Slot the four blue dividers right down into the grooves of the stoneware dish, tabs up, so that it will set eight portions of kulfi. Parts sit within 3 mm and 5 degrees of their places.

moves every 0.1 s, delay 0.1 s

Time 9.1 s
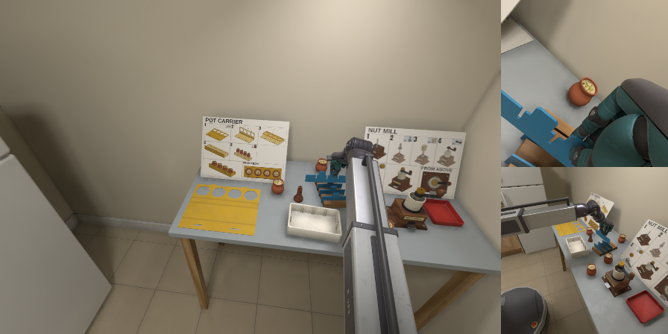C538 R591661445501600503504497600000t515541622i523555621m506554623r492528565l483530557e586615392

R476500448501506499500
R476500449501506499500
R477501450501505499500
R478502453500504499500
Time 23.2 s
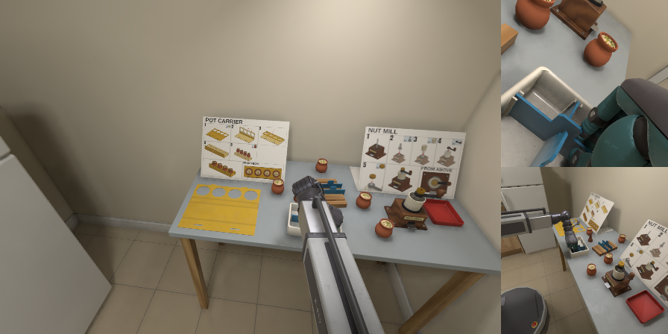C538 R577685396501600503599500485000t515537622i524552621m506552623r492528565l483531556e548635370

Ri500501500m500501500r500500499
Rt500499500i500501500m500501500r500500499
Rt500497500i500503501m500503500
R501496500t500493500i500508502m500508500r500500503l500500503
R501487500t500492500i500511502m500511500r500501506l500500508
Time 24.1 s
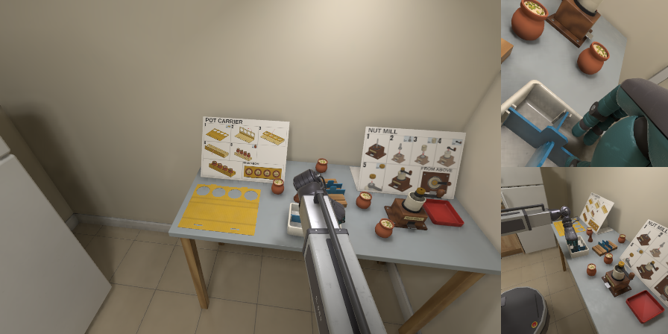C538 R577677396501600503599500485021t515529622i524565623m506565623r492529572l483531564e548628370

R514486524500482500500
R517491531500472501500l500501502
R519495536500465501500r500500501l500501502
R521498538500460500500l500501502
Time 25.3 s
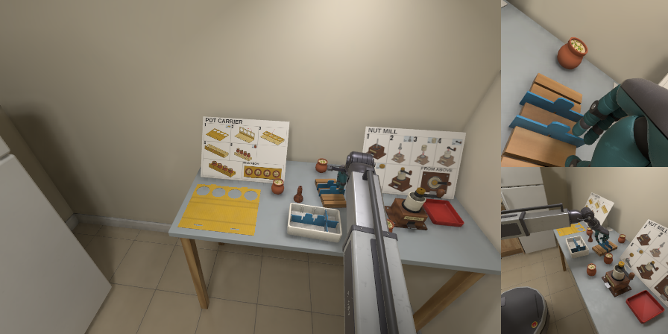C538 R599670439500600499521501598021t515530622i524565623m506566623r491531578l482532570e590621388

R507510513502488501500
R503505505501495501500
hold
hold
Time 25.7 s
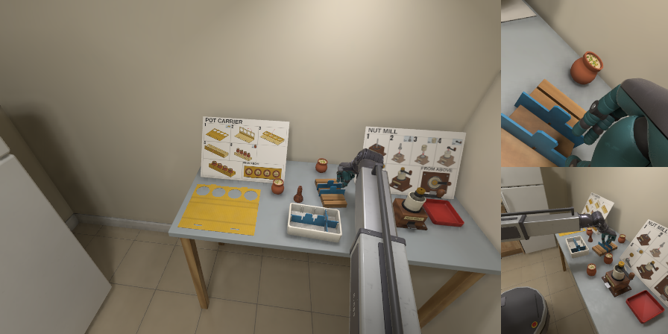C538 R603674446500600500499500600021t515530622i524565623m506566623r491531578l482532570e598625395

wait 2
R499501500
hold
R500500500
hold
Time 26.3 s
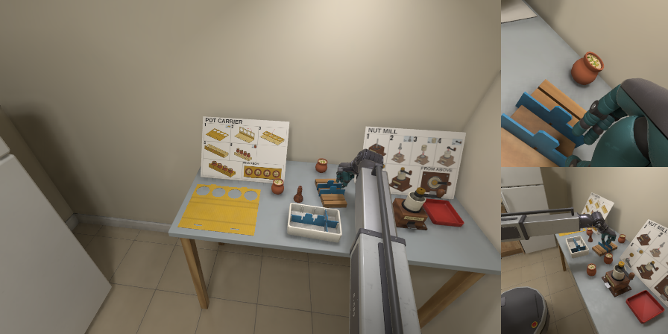C538 R603674446500600500499500600021t515530622i524565623m506566623r491531578l482532570e598625394

hold
R500511500t500501500m500499500
R500522501t500505500i500496500m500495500
R500524501
R500520500t500504500i500496500m500495500
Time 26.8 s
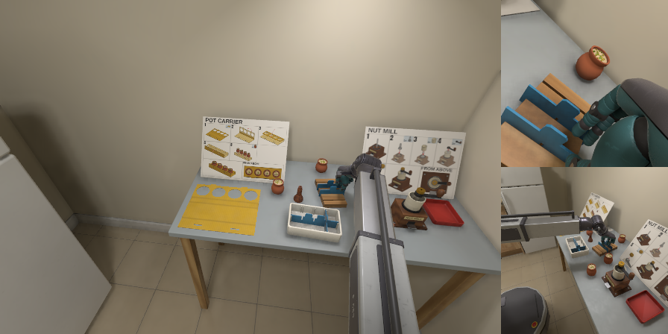C538 R603680446500600500499500600016t515532622i524563623m506563623r491531578l482532570e598629395

R500513500t500504500i500496499m500495500
R500507500i500495499m500495500
Rt500504500i500497499m500495500
Rt500504500i500500501m500495500
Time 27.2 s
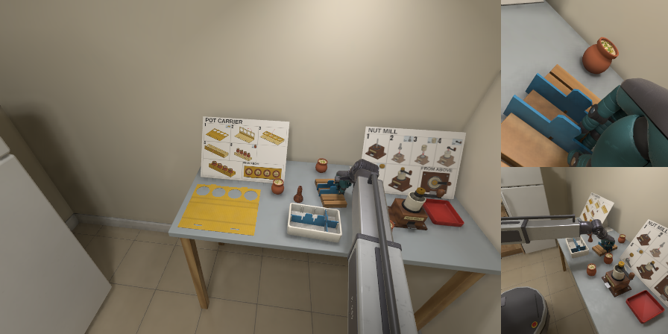C538 R602685446500600500499500600005t515537622i524558622m506556623r491531578l482532570e598634395

Rt500504500i500498500m500495500
Rt500499500i500501501m500499500
Ri500498499
Ri500496499
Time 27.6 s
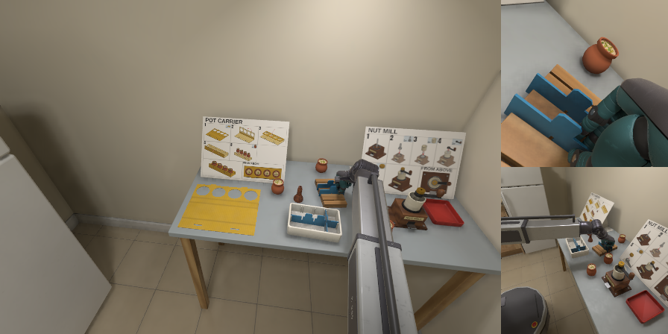C538 R602685446500600500499500600003t515538622i524557622m506554624r491531578l482532570e598634395

Ri500497499
Rt500501500i500503501
Ri500501501
Ri500497500
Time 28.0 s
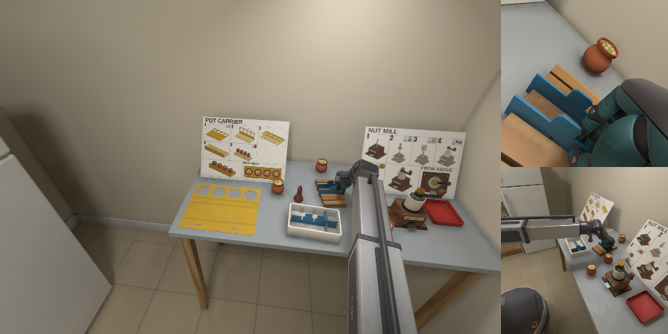C538 R602685446500600500499500600003t515537622i524556622m506554623r491531578l482532570e598634395

Ri500496499
Rt500504499i499500500m500498499
Rt501509497i499499500m500495498r500499497l501500499
Rt501513495i499497499m500493497r500499496l501499496
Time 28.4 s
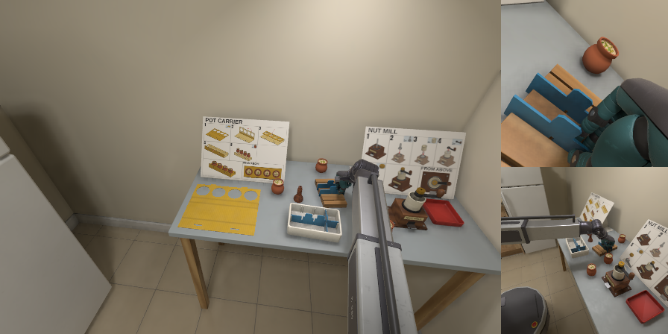C538 R602685446500600500499500600001t515538622i523554621m506554623r491531578l482532570e598634395

Rt501512495i499495498r500499496l502499496
R501499500t501512495i499495498m499492496r500499496l502499496
R501492500r500499496l502500496
R500483500r500499496l501499496
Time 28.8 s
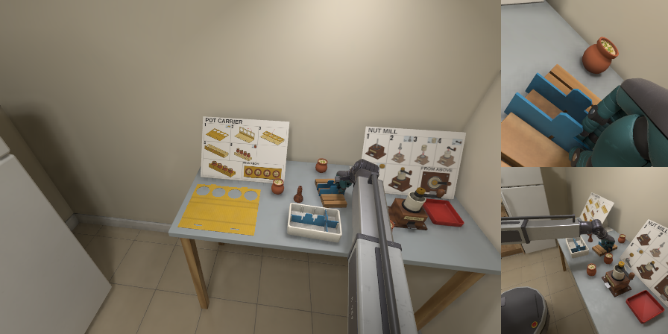C538 R603684446500600500499500600000t515540622i523554621m507553623r491530574l483531565e598634394

R499475500r500499496l501499496
R499472499r500499496l500499496
R496474494500501500500r500499496
R491478489500504500500r500499496
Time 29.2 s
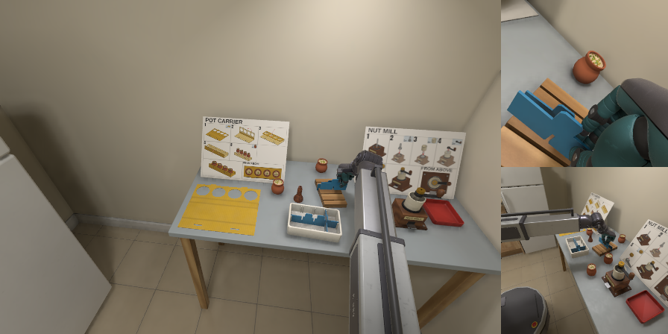C538 R602673445500600500499500600000t515540622i523554621m506553623r492529570l484530559e598626394

R485483482500512500500r500500496l500501499
R481488476499521499500
R477493471499530498500
R474496468499536498500t501511496r500500497l501500499
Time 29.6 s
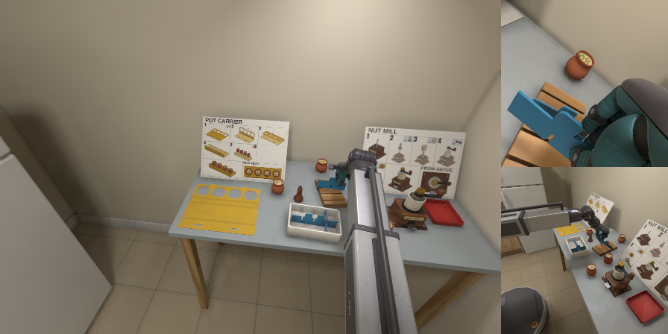C538 R595667436501600500523500597000t515540622i523554621m506553623r492528566l483531557e588619386

R474498468499539498500
R475499469499541498500
R476500470499541497500
R476500471498540497500
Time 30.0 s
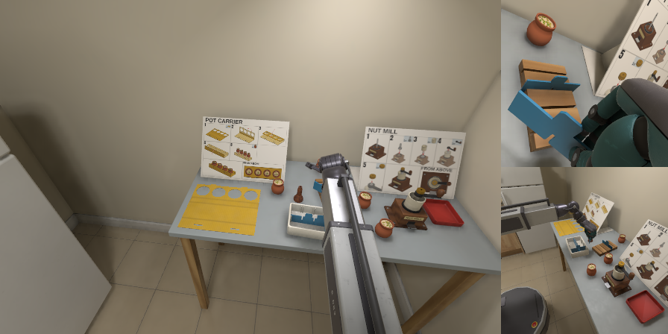C538 R584666422502600499574499567000t515540622i523554621m506553623r492528565l484531556e565618376

R476500471497540498500
R475500470497540499500
R475502469497538499500
R476503470497533499500
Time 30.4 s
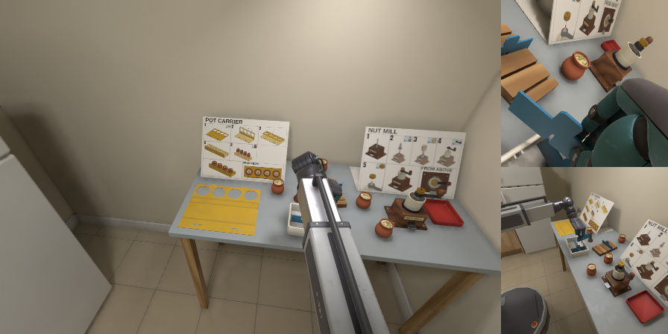C538 R573666408502600497599498513000t515540622i523554621m506553623r492528565l484531556e547618377

R481505476497524500500
R487506484498516500500
R493505493498508500500
hold
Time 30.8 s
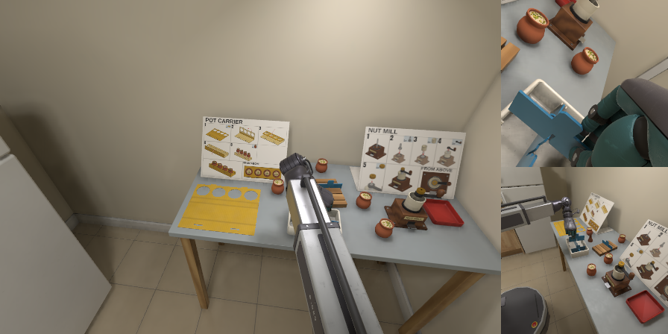C538 R565668399502600495598497481000t515540622i523554621m506553623r492528565l484531556e539620378

hold
hold
hold
R501500500
R502500500
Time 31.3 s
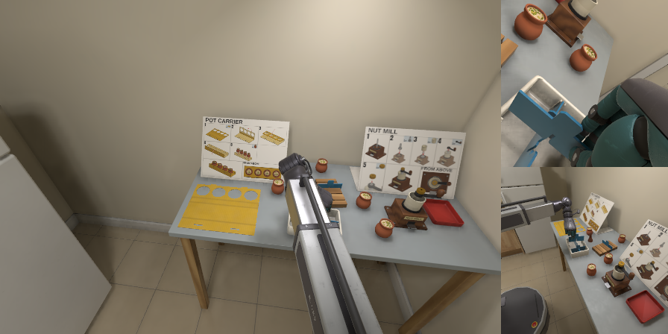C538 R565668399501600493598497480000t515540622i523554621m506553623r492528565l484531556e538621379

hold
R501500501
hold
hold
R500501499501496501500
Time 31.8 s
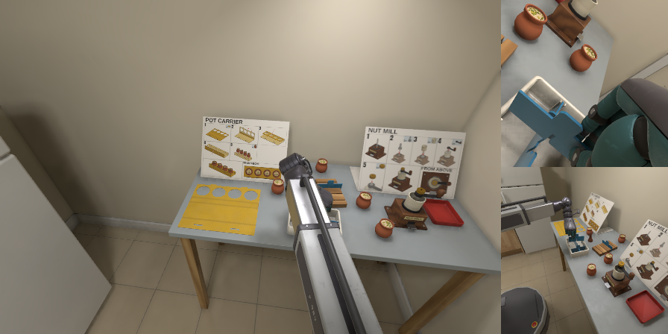C538 R565668399501600493598498480000t515540622i523554621m506553623r492528565l484531556e539621379

R500502499502493502500
R500508499501495502500
R501513500
R501510500
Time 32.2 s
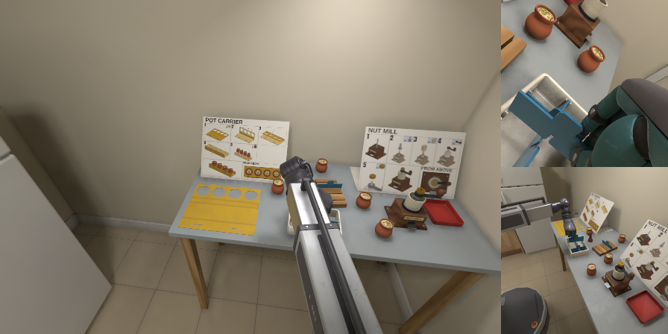C538 R565671398499600495599500487000t515540622i523554621m506553623r492528565l484531556e539621376

hold
hold
Rt500511496r500501498
hold
R500503501501500500500
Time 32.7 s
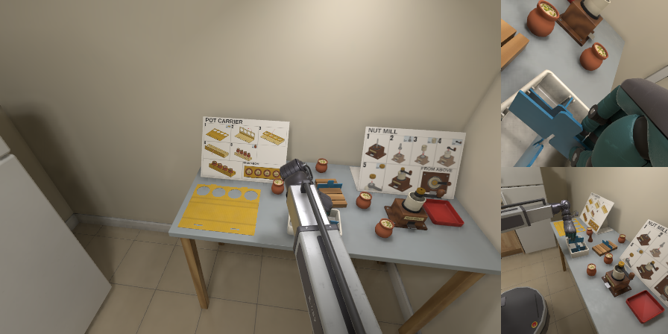C538 R565672398499600495599500487000t515540622i523554621m506553623r492529565l484531556e539623376

R500506501
R500505502
R501504503
R501506501501500500500
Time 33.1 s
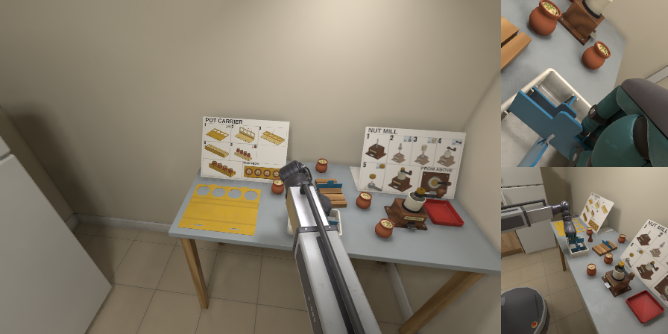C538 R565674399500600496599500487000t515540622i523554621m506553623r492529564l484531556e539625376

R501509499503500499500
R500513499504499499500
R500515499505500499500
R501516499
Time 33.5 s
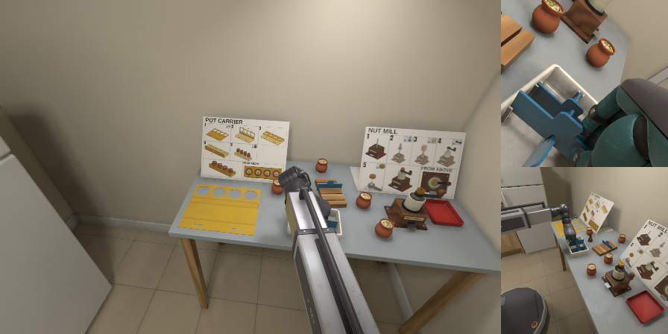C538 R565679399501600500599499488000t515540622i523554621m506552623r492529564l484531556e538628374

R501516499501500500500
R501512500
R501508501
R501505500
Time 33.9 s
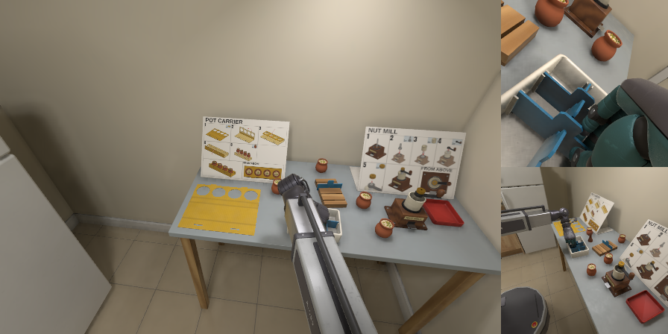C538 R565685398501600502599499487000t515540622i523554621m506552623r492529564l484531556e538634372

hold
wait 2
R501500501t500509497i500497499m499495498
R501499501t500503499i500499500m500498499r500500499
Rt500499500i500501500m500501500r500501500
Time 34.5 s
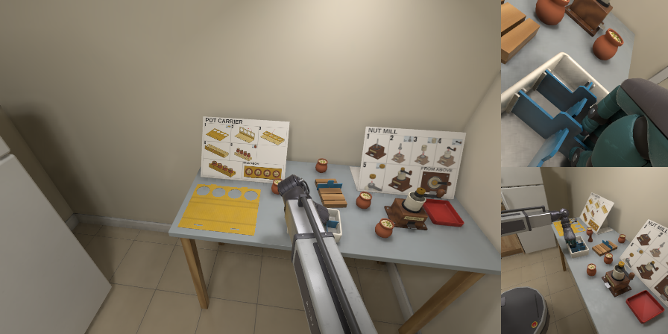C538 R565686398501600502599499487000t515539622i524554621m506553623r492529564l484531556e538635372

Rr499500500
Rt500499500i500501500m500501500r500500499
Ri500502500r500500499
Rt500497500i500504500m500503500
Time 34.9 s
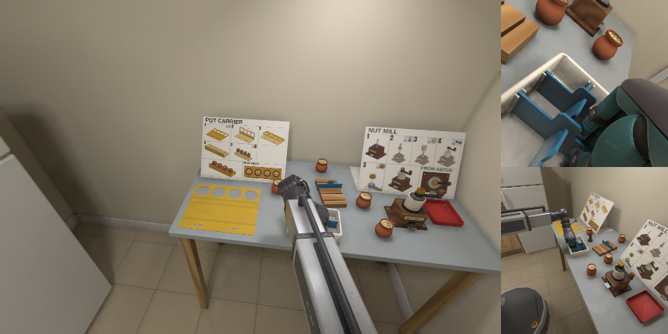C538 R565685398501600502599499487002t515537622i524556621m506554623r492529565l484531556e538635372

R500497500t500493500i501511502m500508500r500500503l500499503
R500489500t500493500i500511501m500510500l499500508
R501481501i500509501m500508500r499501509
R502476502l499502509
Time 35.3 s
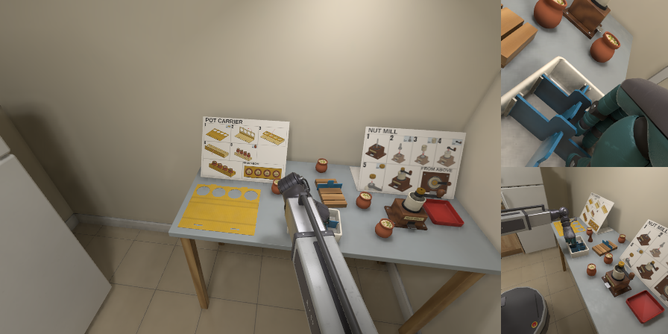C538 R565682398501600502599499487018t515531622i524566623m506563623r492529568l483530561e538633372

R504475506500498500500i500501500r499502506
R508480512500494500500t500499500r500501503l500501505
R513486519500488500500i500498500r500501503l500501504
R519490528500481500500i500498500
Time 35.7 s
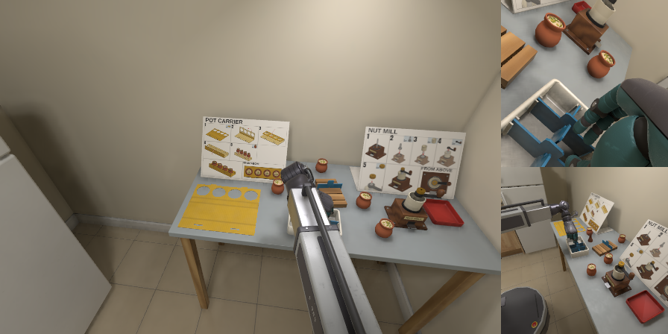C538 R567672402501600502600499494022t515530622i524568623m506565623r491531576l482532568e540624373

R523493535500474500500i500498500
R526497539500467500500i500498500
R528499541500463500500i500499500
R527500541501461501500
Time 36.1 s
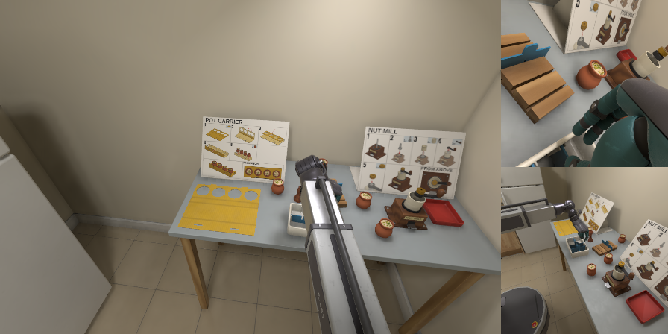C538 R577669417500600501593500536021t515530622i524566623m506565623r491531578l482532570e550621378

R526501540501460501500
R526501540501461500500
R527500541501461500500
R528501542501461501500
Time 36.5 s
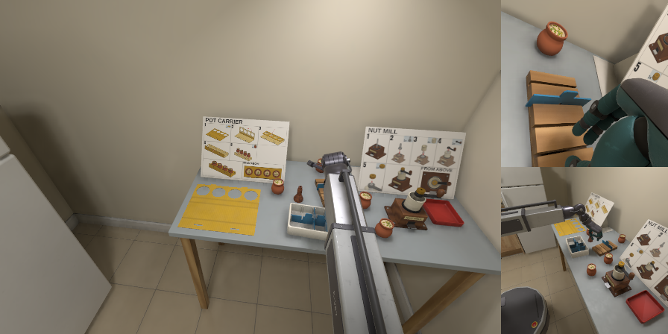C538 R588669435500600499557501582021t515530622i524566623m506566623r491531578l482532570e569621384

R528502541502464501500
R525504538502470500500
R520506531502477500500
R514510520501485501500
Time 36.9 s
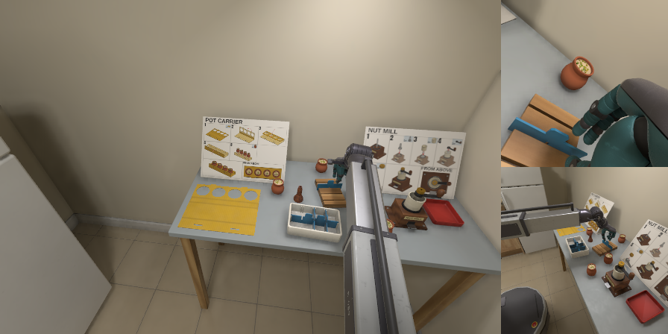C538 R599670452501600500510500599021t515530622i524566623m506566623r491531578l482532570e591621398

R508510511501491501500
hold
R500501501
R500500500500500500500
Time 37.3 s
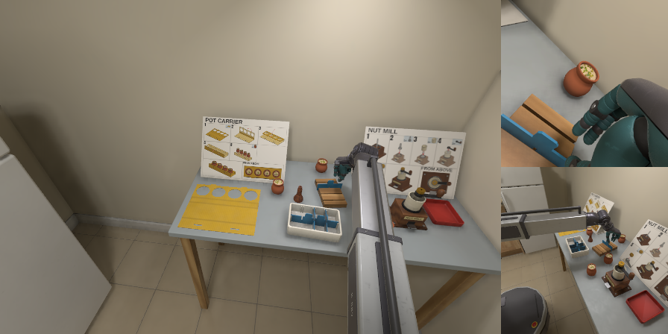C538 R602673456500600501499500600021t515530622i524566623m506566623r491531578l482532570e598624404

hold
R500504500t500503500i500498500m500497500
R499515500t500506500i500496500m500494500
R499523500i500496500
R500523500t500505500i500496500m500494500
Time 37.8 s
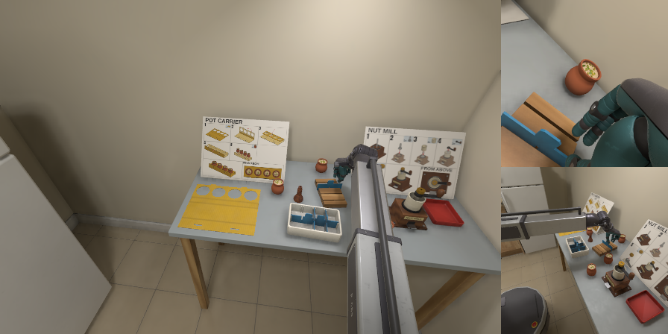C538 R602676456500600500499500600016t515532622i524564623m506563623r491531578l482532570e598627404

R500518501t500504500i500496499m500494500
R500512500t500504500i500495499m500494500
R500506500t500505500m500494500
Rt500505500i500501500
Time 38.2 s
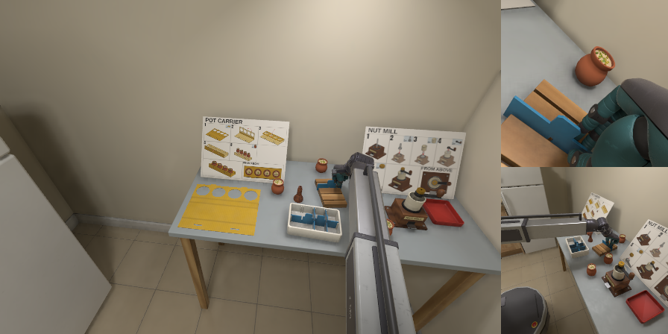C538 R602684456500600500499500600004t515538622i524558622m506555623r491531578l482532570e598634404

Rt500500499i500498499m500499499
Ri500497499
Ri500502501
hold
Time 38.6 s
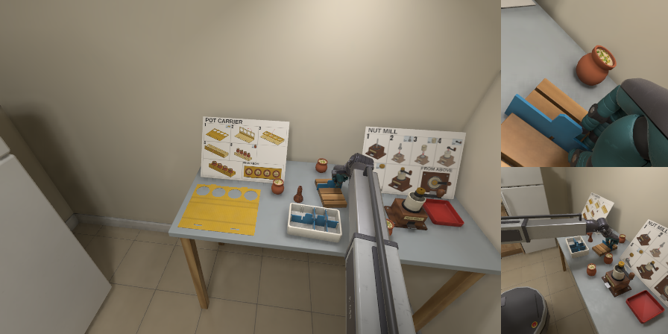C538 R602685456500600500499500600002t515538622i524556621m506554623r491531578l482532570e598635404

Ri500503501
Ri500498500
Ri500495499
Ri500495499
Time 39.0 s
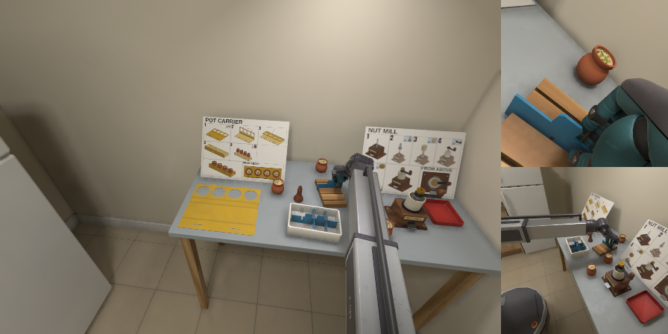C538 R602685456500600500499500600003t515538622i524558622m506554623r491531578l482532570e598635404

Ri500495499
Rt501504499i499499500m500498499r500500499
Rt501509497i499498499m499495498r500499496l501500498
Rt502513495i499497499m499493497l502499496
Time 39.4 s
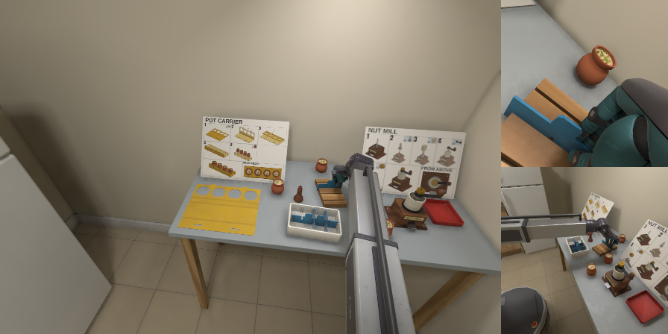C538 R602685456500600500499500600001t515538622i524554621m506554623r491531578l482532570e598635404

R500499500i499496498r500499496
Rt501511496r500499496l502499496
R500500500i499496499r500499496l501499496
Rr500499496l501499496
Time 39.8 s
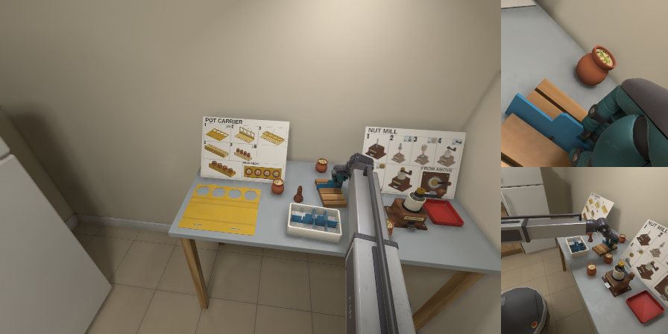C538 R602685456500600500499500600000t515540621i523554620m506553623r492530574l483531565e598634404

R500499500r500499496l501499496
R500492500r500499496l501500497
R500483500r500499496
R500476499r500499496l500501498
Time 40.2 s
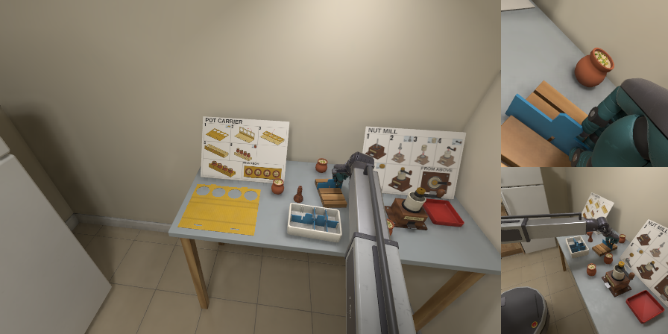C538 R602682456500600501499499600000t515539621i523553621m506553623r492529569l484530560e598633404

R498472497
R494474493500502500500r500500496l500501499
R488479487500505500500
R482484480500513500500
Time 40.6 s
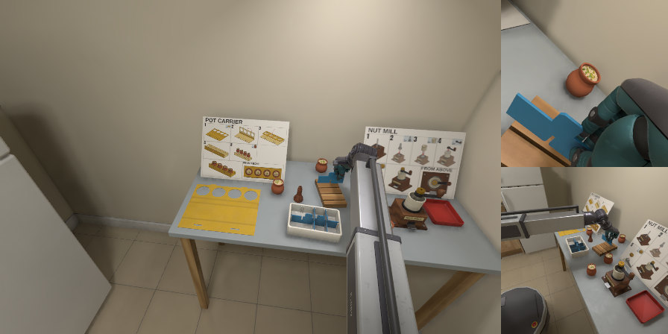C538 R600671454500600501501499600000t515539621i523553621m506553623r492528566l483531557e596624402

R477488473500521499500
R471493467499529498500
R468497463499536498500
R467499462499540498500
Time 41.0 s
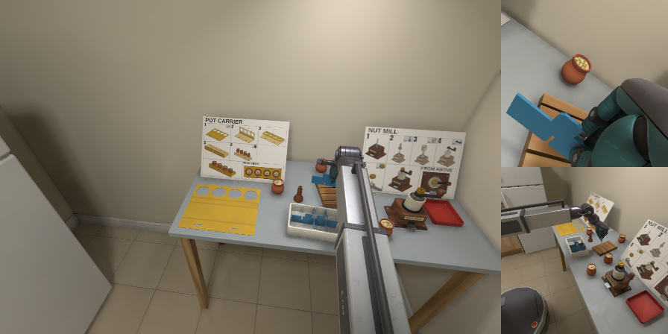C538 R588667441501600500536499593000t515539621i523553621m506553623r492528565l483531557e580619391

R467500463499541498500
R468500464499542498500
R468500464498542498500
R467500464498541498500
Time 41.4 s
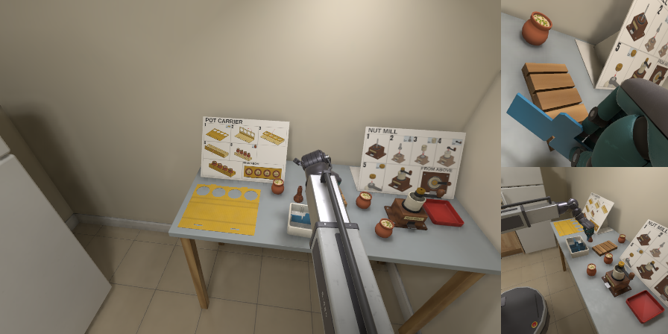C538 R574666424502600500584498554000t515539621i523553621m506553623r492528565l483531557e554619381

R466500462497541498500
R467501463497537499500
R470503467497531499500t500510496r500501498
R478505475497522499500
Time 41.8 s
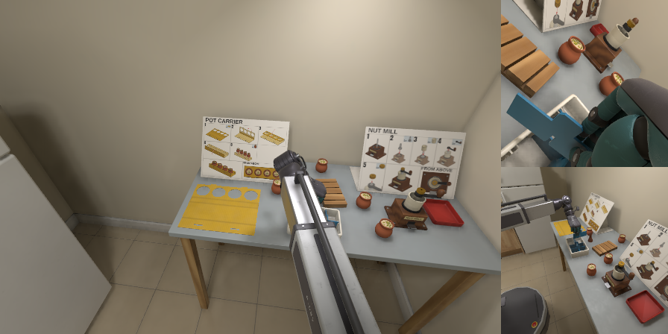C538 R560667407503600497600497500000t515539621i523553621m506553623r492528565l483531557e535619381

R486506484497514500500
R493505492498507501500
R498503498
hold
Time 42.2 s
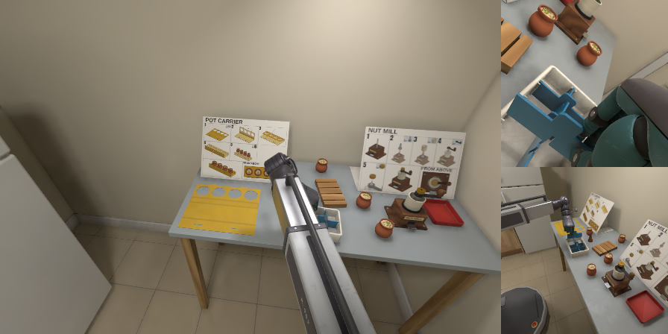C538 R554669401502600495598497481000t515539621i523553621m506553623r492529565l483531557e529621380

hold
hold
hold
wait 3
R501507500
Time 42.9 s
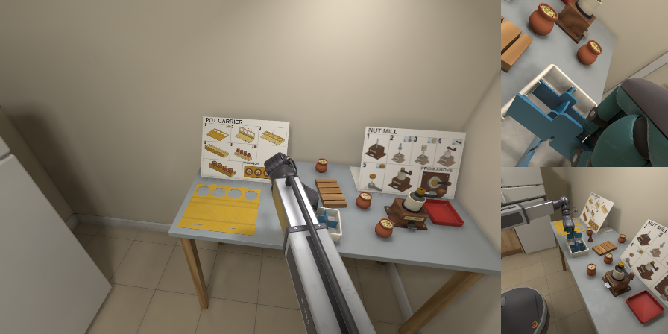C538 R554669401502600494598497481000t515539621i523553621m506553623r492529565l483531557e528621381

R501514500501499500500
R501513500
R500509501
R501505502
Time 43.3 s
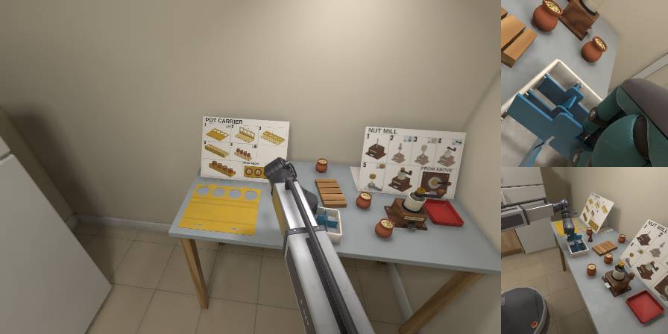C538 R554674401502600495598497482000t515539621i523553621m506553623r492529565l483531557e528625380

R501504502
R501506501501500500500
R501509499503500500500
R501512499504500500500
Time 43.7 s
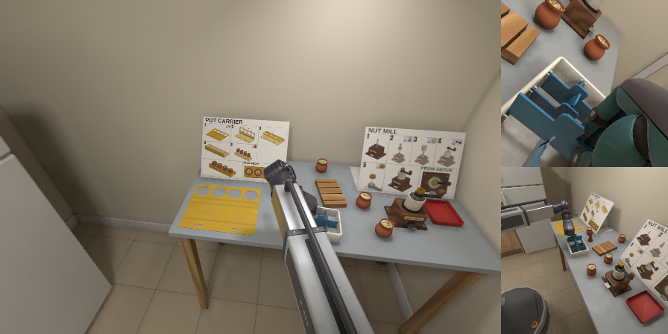C538 R554676401502600496598497482000t514539621i523553621m506553623r492529565l483531557e528627380

R500515499504500499500
R500516499503500499500
R501515499
R501512500
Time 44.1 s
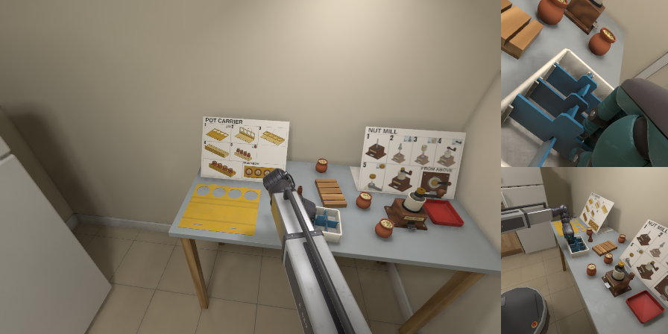C538 R554683401503600501598497482000t514539621i523553621m506553623r492529565l483531557e528632377

R501509500
R501505500
hold
hold
R501500501t500505498i500498499m500497498l501500500
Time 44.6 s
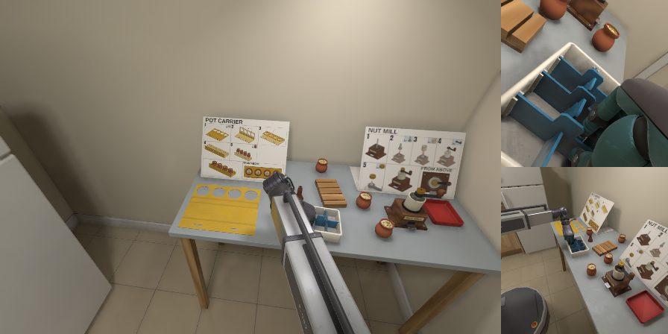C538 R554686401503600501598497482000t514539621i523553621m506553623r492529565l483531557e528636377

Rt499500500i500501500m500501500r500500499l500500499
Rt500499500r500500501l500500501
Rm500501500r500500501l500500501
Rt500499500i500501500m500501500r499500500
R501498500m500501500r500500499
R501489500t500495500i500505501m500505500r500501500
R501479500t501492500i500509502m500510500r500501506l499501504
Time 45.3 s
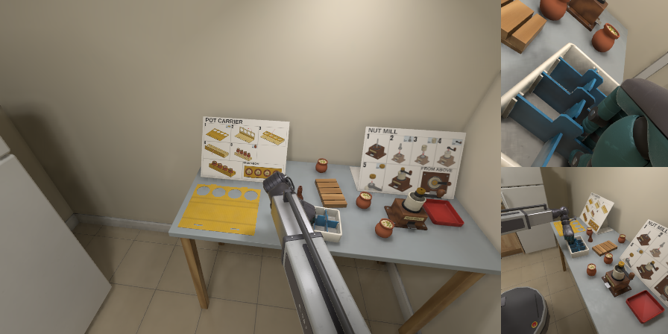C538 R554685401503600501598497482003t514537622i523555621m506555623r492529565l483531557e528635377

R500472500t501489500i500512502m500512500r499501507l500500506
R499467500t501491500i500510501m500511500r499501508l500500509
R497465496t501495500i500507500r499501507l500501507
R495465493i500503499
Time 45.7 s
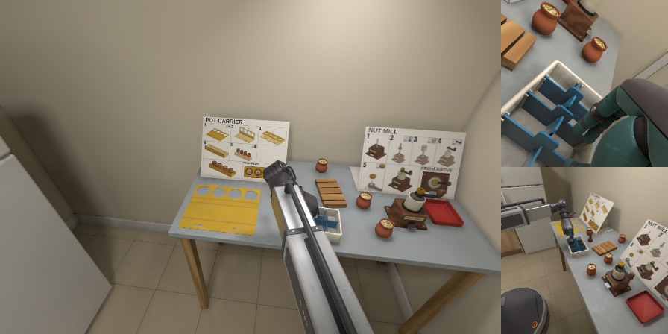C538 R553672400503600501598497482028t515526622i523568624m506569623r491530574l483531565e528625376

R491465489l500501502
R489465486500500500500r500501501l500500502
R490471488l500500502
R493480491
